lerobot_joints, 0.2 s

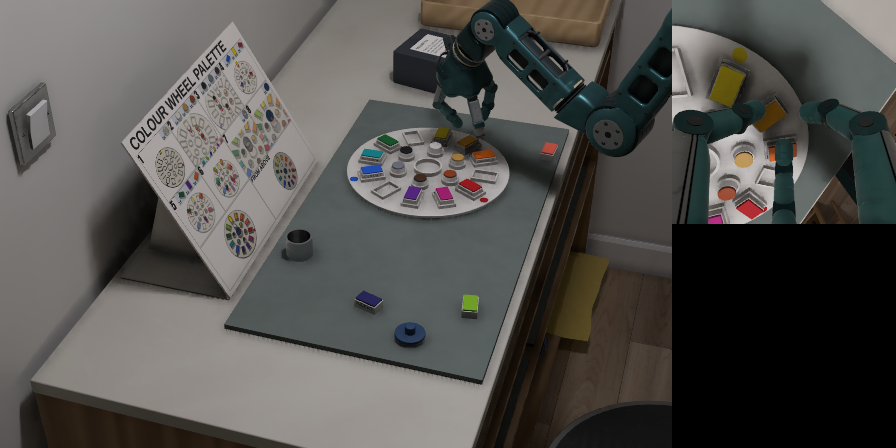R joints 16 17 107 -2 -89 159, 475 -162 70, -13 -24 -96, -99 3 13, 37, tips 0 -28 152, 22 13 151, -24 14 152. Torso joints 715. Base. Camera 104 1583 1121, 28 -76 -58, -94 -33 -3
{"j1.pos": 16.5, "j2.pos": 17.0, "j3.pos": 107.0, "j4.pos": -2.3, "j5.pos": -89.0, "j6.pos": 158.7, "grip.pos": 25, "thumb_x.pos": 0.0, "thumb_y.pos": -28.3, "thumb_z.pos": 152.2, "index_x.pos": 21.7, "index_y.pos": 12.5, "index_z.pos": 151.3, "middle_x.pos": -24.0, "middle_y.pos": 13.8, "middle_z.pos": 152.1, "t1.pos": 714.9, "forward.pos": 0.0, "left.pos": 0.0, "turn_left.pos": 0.0}

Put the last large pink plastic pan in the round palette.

{"j1.pos": 16.4, "j2.pos": 18.9, "j3.pos": 109.5, "j4.pos": -2.3, "j5.pos": -93.5, "j6.pos": 158.5, "grip.pos": 26, "thumb_x.pos": 0.0, "thumb_y.pos": -28.7, "thumb_z.pos": 152.6, "index_x.pos": 22.9, "index_y.pos": 13.5, "index_z.pos": 151.7, "middle_x.pos": -24.4, "middle_y.pos": 14.6, "middle_z.pos": 152.0, "t1.pos": 714.9, "forward.pos": 0.1, "left.pos": 0.0, "turn_left.pos": 0.0}
